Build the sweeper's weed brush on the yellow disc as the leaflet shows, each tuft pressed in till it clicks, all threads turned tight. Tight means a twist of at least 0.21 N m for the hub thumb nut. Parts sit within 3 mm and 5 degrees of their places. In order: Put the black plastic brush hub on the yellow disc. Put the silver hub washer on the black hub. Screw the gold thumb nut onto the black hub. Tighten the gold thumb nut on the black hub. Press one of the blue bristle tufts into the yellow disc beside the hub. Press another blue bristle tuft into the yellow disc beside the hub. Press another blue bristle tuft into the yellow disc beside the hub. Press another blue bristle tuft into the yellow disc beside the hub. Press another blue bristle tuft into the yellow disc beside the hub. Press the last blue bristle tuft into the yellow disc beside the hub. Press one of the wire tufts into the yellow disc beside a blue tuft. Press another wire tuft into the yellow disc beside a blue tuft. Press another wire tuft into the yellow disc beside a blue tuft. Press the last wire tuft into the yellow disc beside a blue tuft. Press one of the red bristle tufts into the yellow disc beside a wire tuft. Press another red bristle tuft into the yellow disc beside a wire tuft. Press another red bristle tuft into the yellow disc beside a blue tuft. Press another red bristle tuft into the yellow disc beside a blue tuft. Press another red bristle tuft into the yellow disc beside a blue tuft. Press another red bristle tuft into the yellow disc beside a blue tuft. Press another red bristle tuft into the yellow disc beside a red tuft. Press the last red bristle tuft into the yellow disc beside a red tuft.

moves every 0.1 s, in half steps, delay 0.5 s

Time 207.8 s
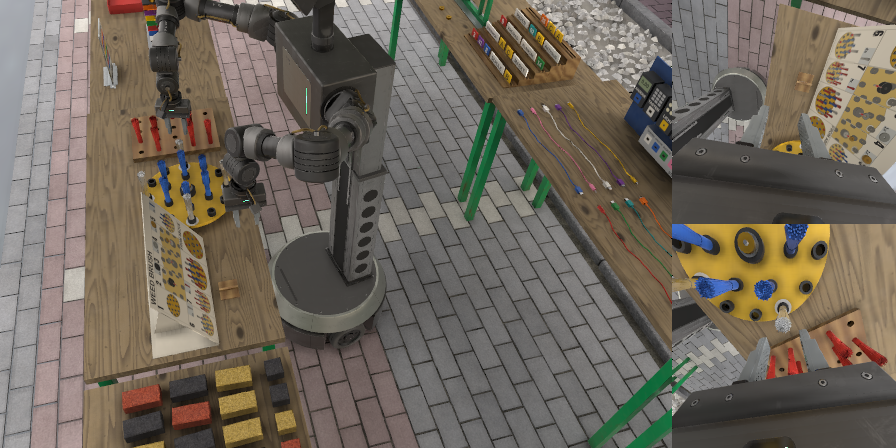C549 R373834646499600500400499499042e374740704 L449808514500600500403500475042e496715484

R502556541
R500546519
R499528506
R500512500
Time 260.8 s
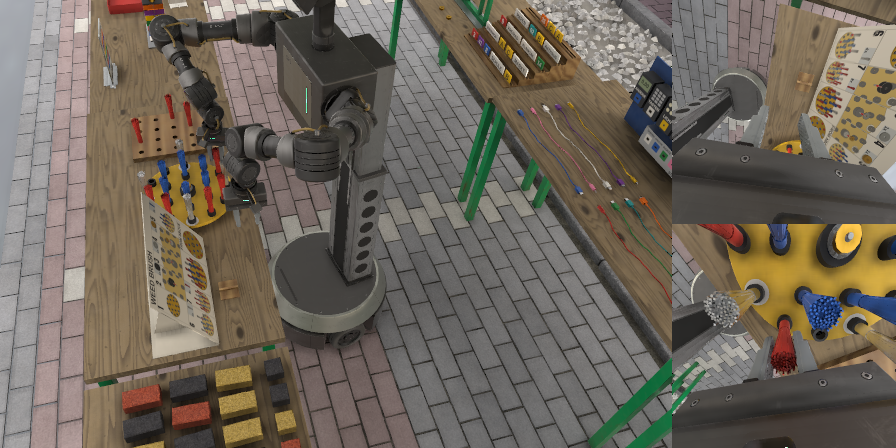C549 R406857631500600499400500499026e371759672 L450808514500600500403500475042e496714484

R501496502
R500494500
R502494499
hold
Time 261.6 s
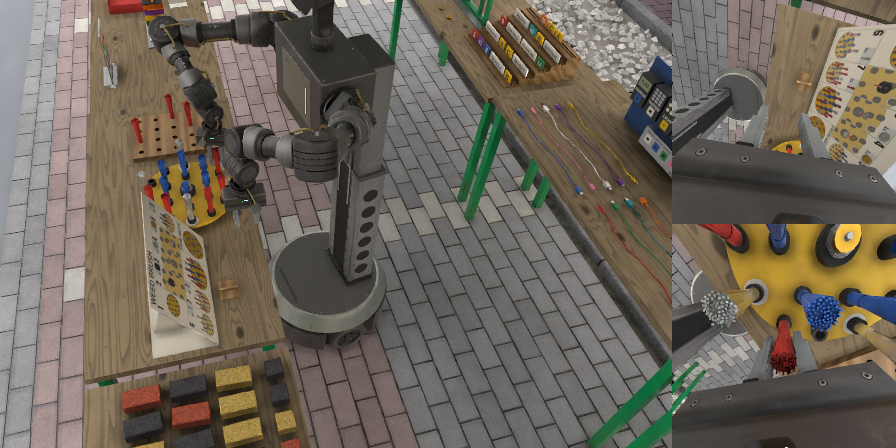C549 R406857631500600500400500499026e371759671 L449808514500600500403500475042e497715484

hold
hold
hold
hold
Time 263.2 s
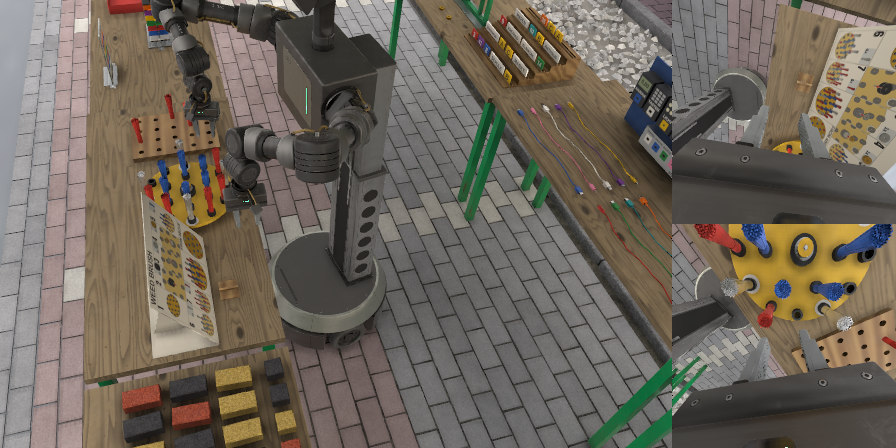C549 R394832638500600499400500499042e372737689 L449808514500600500403500475042e496714484

R397510557
R395512558
R397512557501500502500
R397510557
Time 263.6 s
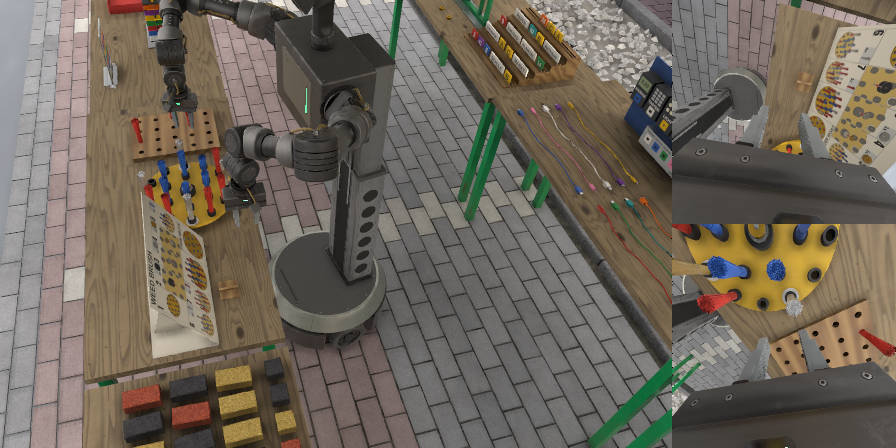C549 R373834650501600500400501499042e374740705 L449808514500600500403500475042e496714484

R398510556
R397512557e495510489
R398522556e490514473
R405530552e487534468
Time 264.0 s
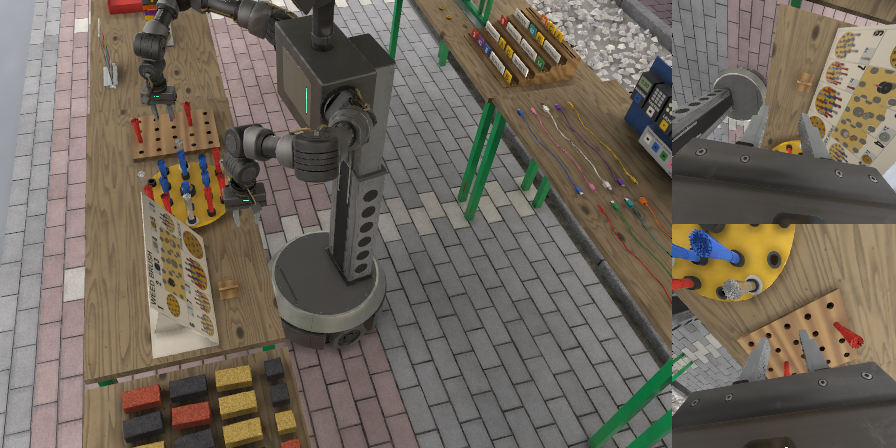C549 R353836661501600500400501499042e376742712 L449808514500600500403500475042e496714484

R431544536
R460552520
R485542507
R497526499
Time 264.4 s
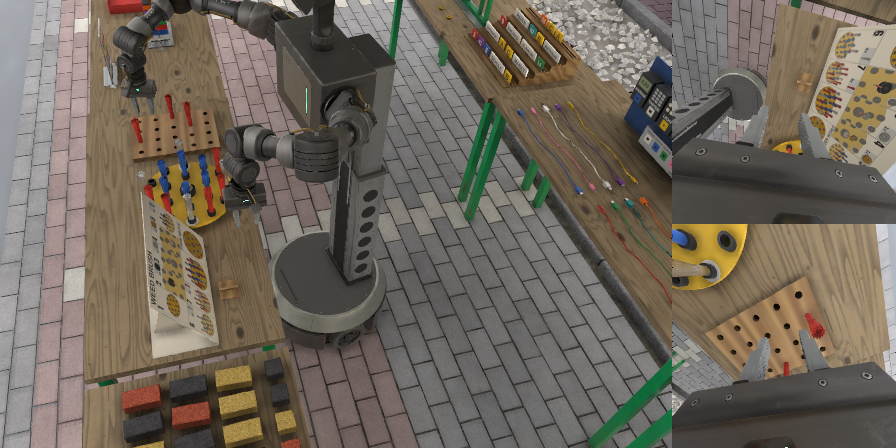C549 R333839673501600500400501499042e375744710 L449808514500600500403500475042e496715484

R501512497
R502506499
hold
hold
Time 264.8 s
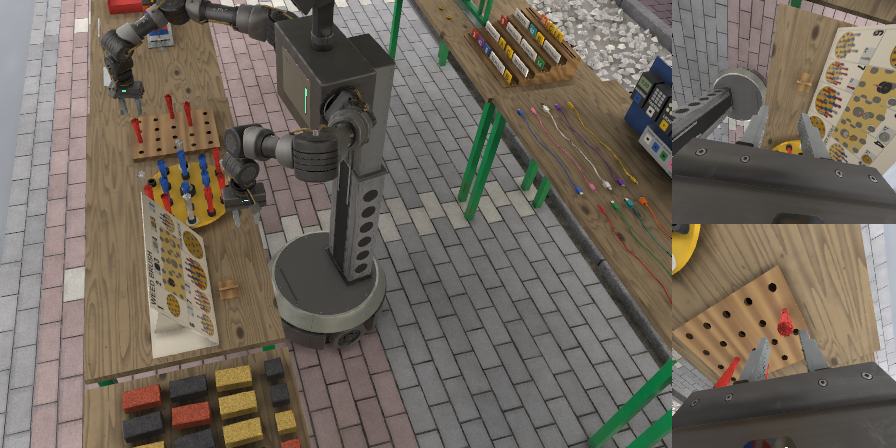C549 R323847679501600500400501499042e373751705 L449808514500600500403500475042e496715484

hold
hold
R500528500
R499558498
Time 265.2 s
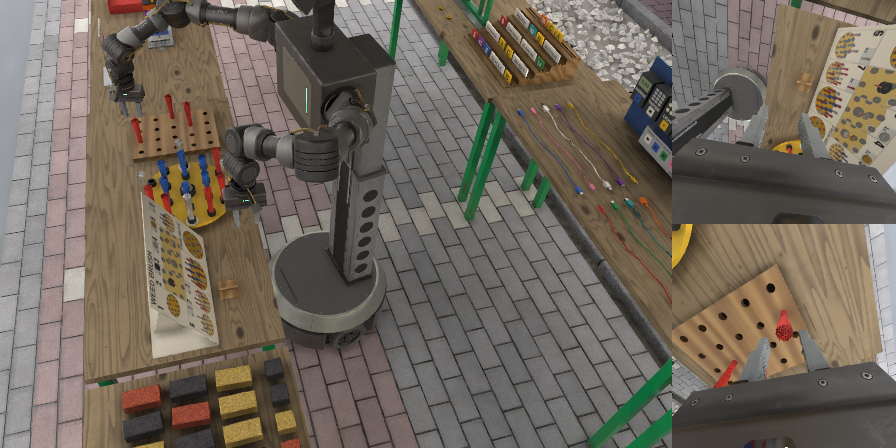C549 R323849678500600500400500499042e373753704 L449808514500600500403500475042e496715484

R499576498
R497566499
R498548501
R500528500
R502512499
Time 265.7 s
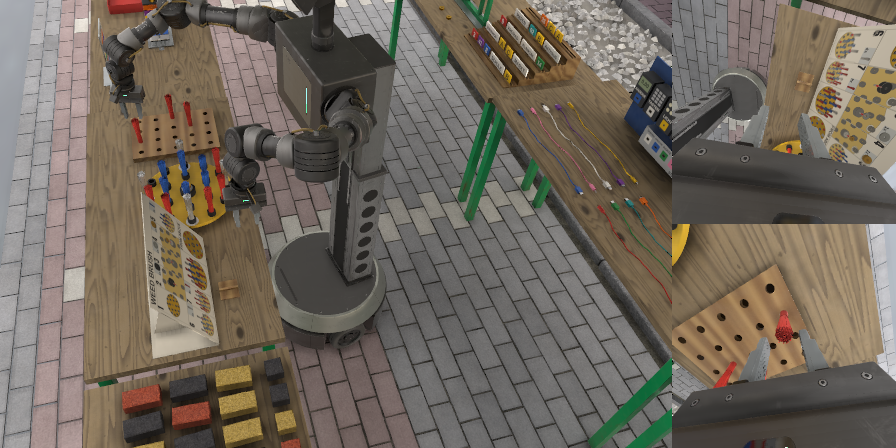C549 R323853678500600500400500499042e373754704 L449808514500600500403500475042e496715484

hold
hold
R500500500500500500471
hold
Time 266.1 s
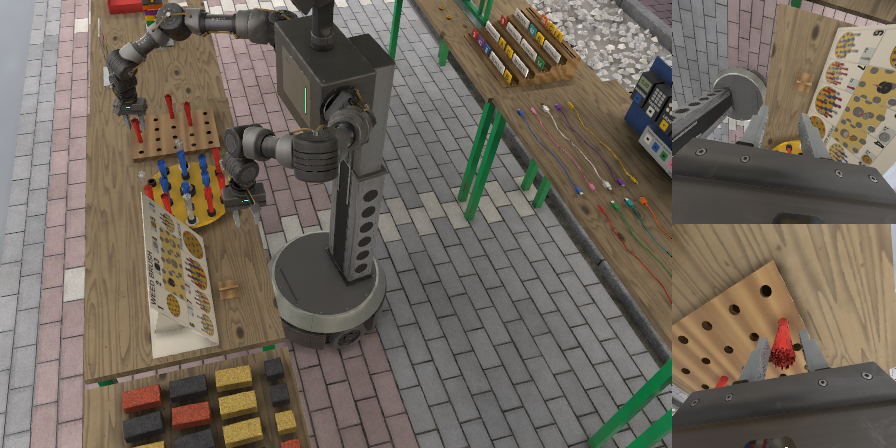C549 R323865678500600500400500499042e372764700 L449808514500600500403500475042e496715484

hold
hold
hold
hold
hold
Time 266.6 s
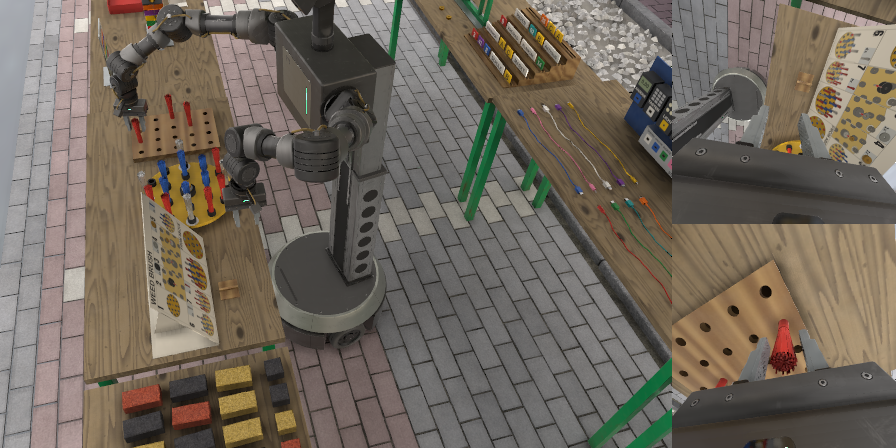C549 R323866678500600500400500499042e372764700 L449808514500600500403500475042e496715484

hold
R502462496
R504426488
R515408463
R529420437e499444494
R538438413e495452477
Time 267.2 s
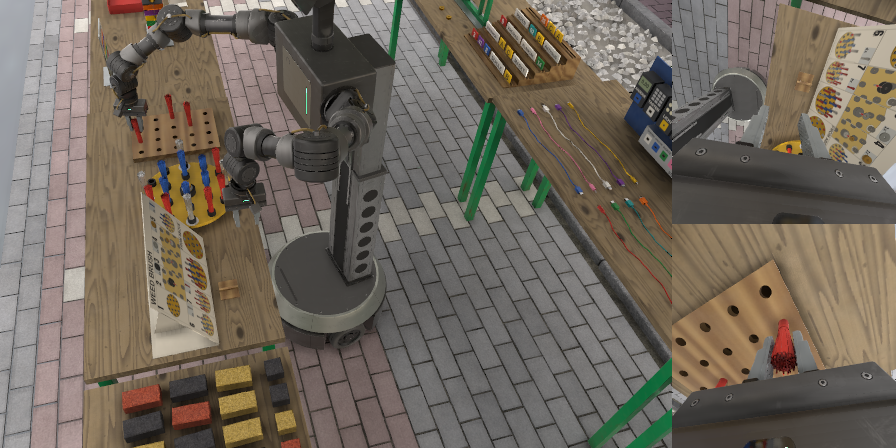C549 R323866678500600500400500499026e372764700 L449808514500600500403500475042e496715484

R541454399
R544470393
R544476393
R545478394
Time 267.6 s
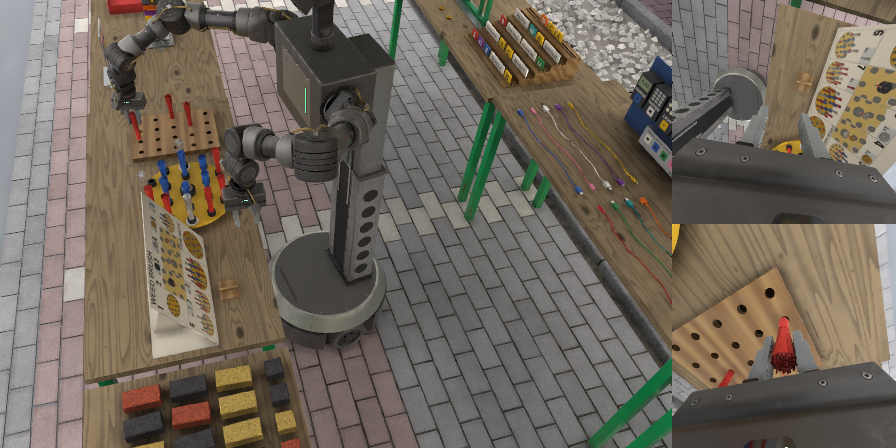C549 R324855675500600500400500499026e372757702 L449808514500600500403500475042e496715484

R545480394
R547480393
R546484392e503490421
R544494393e505498417
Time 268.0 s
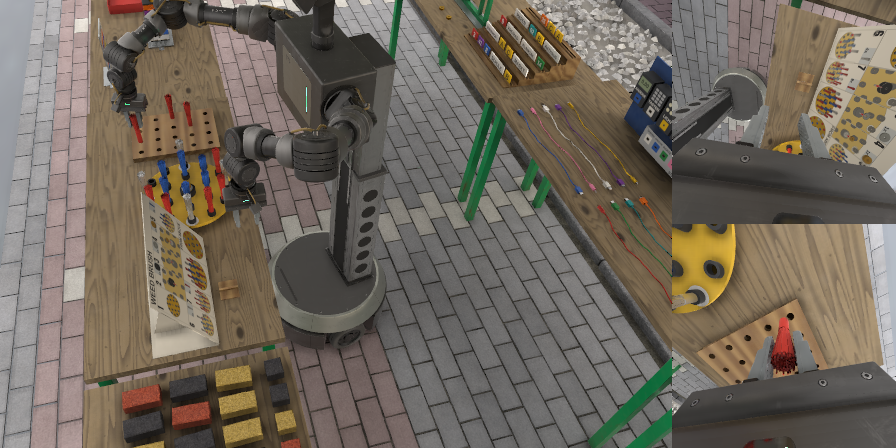C549 R333844654500600500400500499026e371750693 L449808514500600500403500475042e496714484

R542510401e507508420
R531534429e505524440
R516552464
R504546491
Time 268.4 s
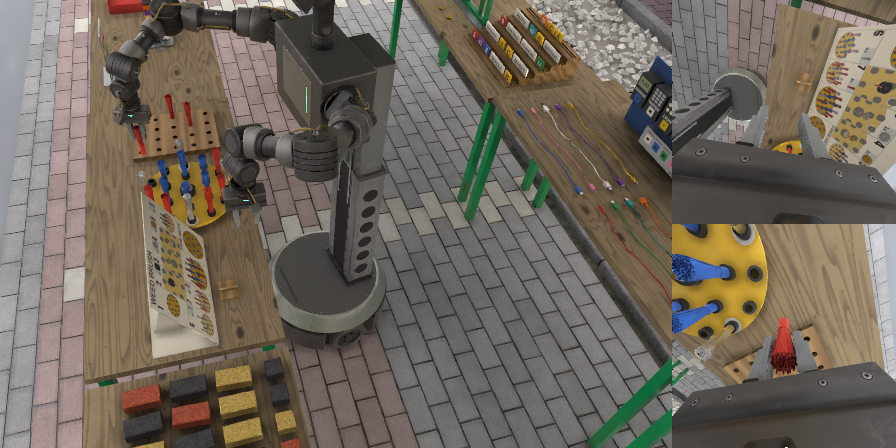C549 R341840633500600500400500499026e371748679 L449808514500600500403500475042e496714484

R500528500
R499512503
R500504500
hold
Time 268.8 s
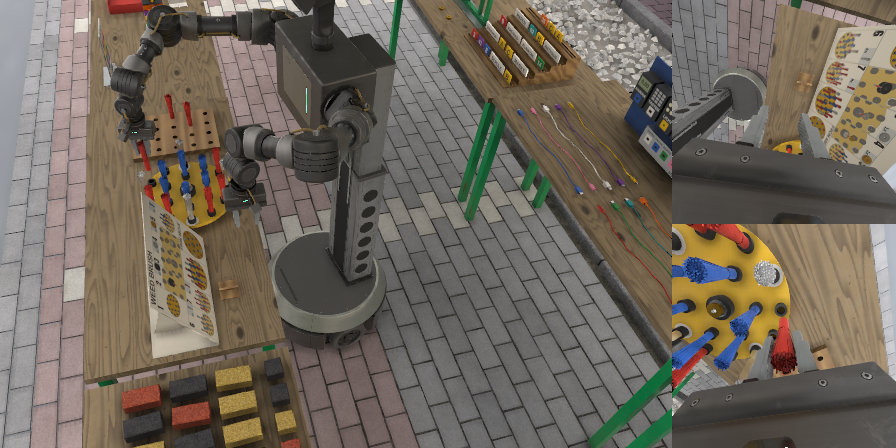C549 R348843616500600501400500499026e372752666 L449808514500600500403500475042e496715484

hold
hold
hold
R500506500
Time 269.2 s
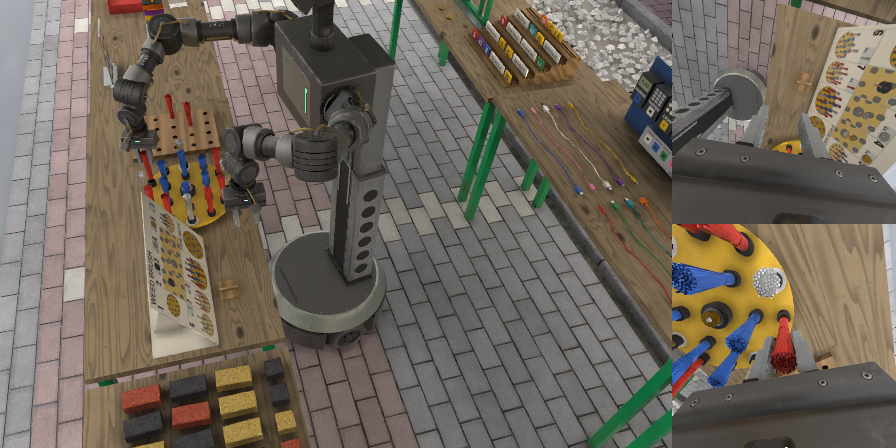C549 R348849616500600500400500499026e372755666 L449808514500600500403500475042e496715484

R502512499
R502518499
R502520499
R500520500
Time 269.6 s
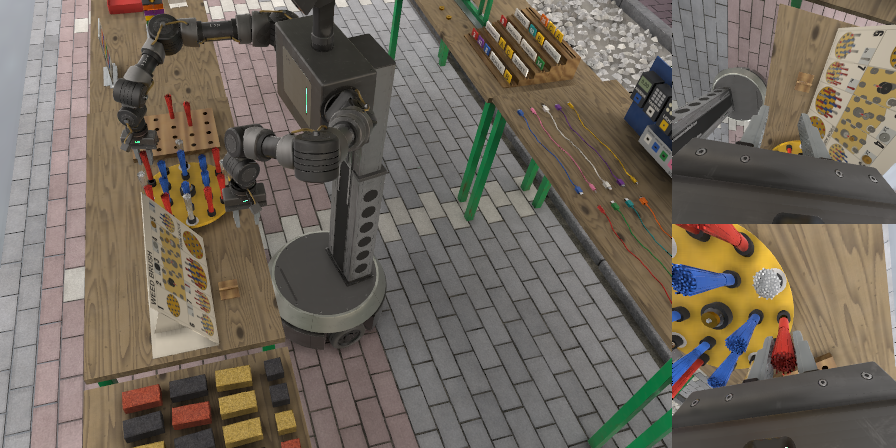C549 R348849615500600500400500499026e372755666 L449808514500600500403500475042e496715484

R498520501
R498512501
hold
hold
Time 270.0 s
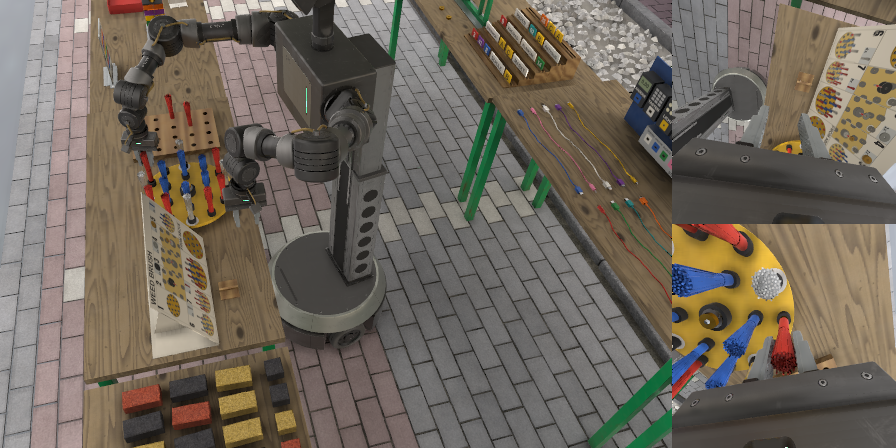C549 R349851615500600500400500499026e372757665 L449808514500600500403500475042e496715484

R502512499
R500526500
R500534500
R500532500
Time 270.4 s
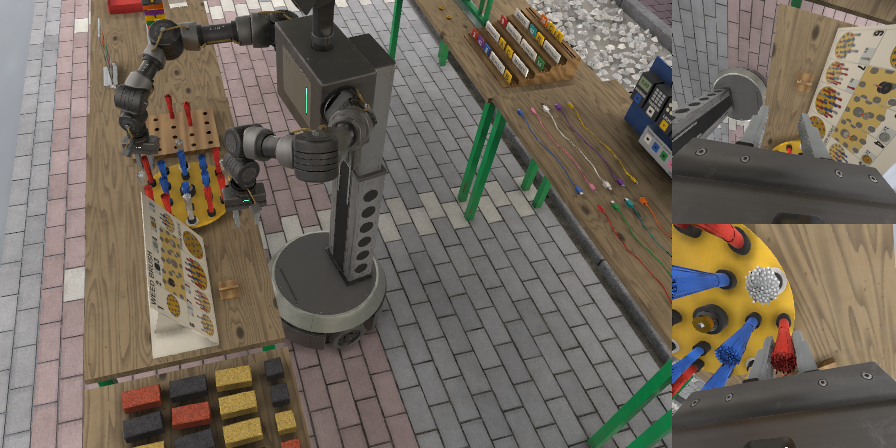C549 R348855615500600500400500499026e372759665 L449808514500600500403500475042e496715484

R500536500
hold
R501524502
R501512502
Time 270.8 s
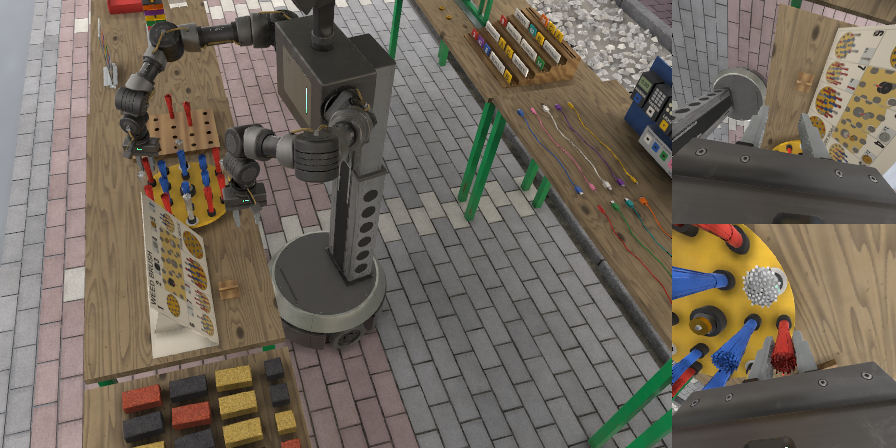C549 R349857615500600500400500499026e372760664 L449808514500600500403500475042e496714484

R501504502
R501496502
hold
hold
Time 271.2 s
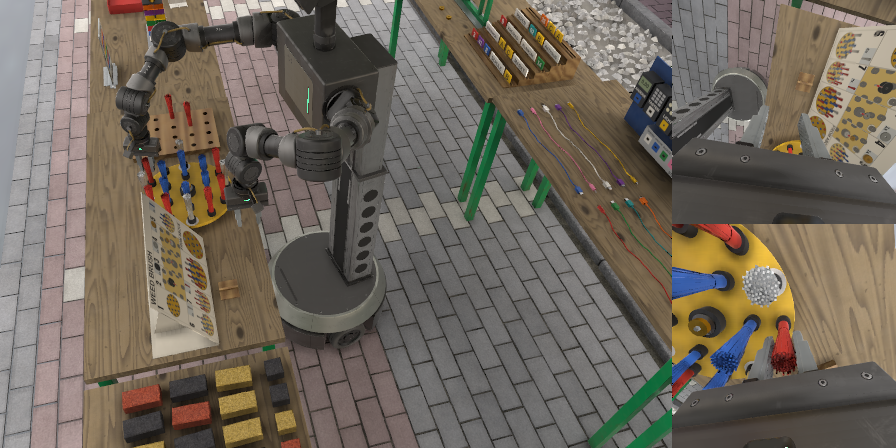C549 R348857615499600499400499499026e372761664 L450808515500600500403500475042e496715484

hold
R500494500501500497516
hold
hold
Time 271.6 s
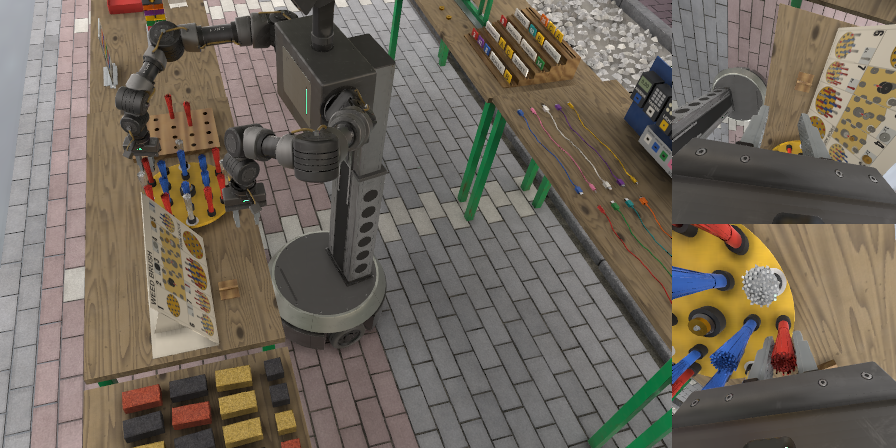C549 R348857615499600500400499499026e372760665 L449808514500600500403500475042e496715484

R503496501
hold
hold
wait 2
R500464500
